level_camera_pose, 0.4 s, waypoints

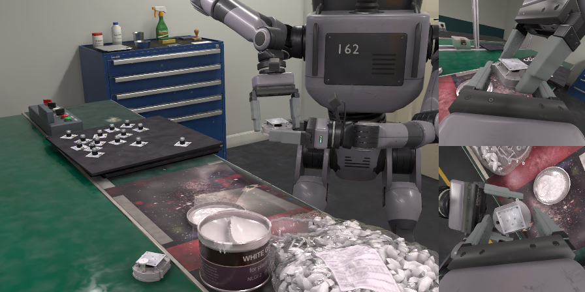R 129 353 1212, 6 94 -35, -99 0 -17, 86. L 128 365 1210, -98 -4 21, 21 -1 98, 77. Camera 1311, -1 32 95, 100 3 0
R532588553506594465401500483086 L532591553402496521521499598077

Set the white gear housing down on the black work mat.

R532588553505594465401500484069 L532591553402496521521499598069
